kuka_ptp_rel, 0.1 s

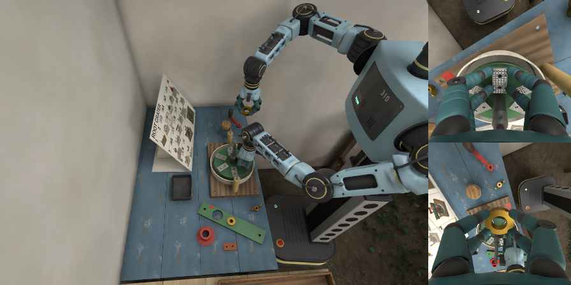R joints 89 58 -106 110 83 -74 -114, 439 -239 221, 0 0 -100, -98 22 0, 29, tips 19 -23 130, 19 22 129, -19 22 130, -19 -23 130. L joints 35 -5 -59 62 27 -86 -59, 435 -48 64, 1 0 -100, 37 93 0, 20, tips 19 18 130, 19 -17 130, -19 -18 130, -19 18 130. Torso joints 876. Base. Camera 568 529 959, 1 -61 -79, -100 -5 2

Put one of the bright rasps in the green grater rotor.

R: GRIP(14.7)
L: PTP_REL {A1 -0.04, A2 -0.12, A3 -0.05, A4 -0.53, A5 -0.05, A6 0.43, A7 -0.12}
L: GRIP(4.8)
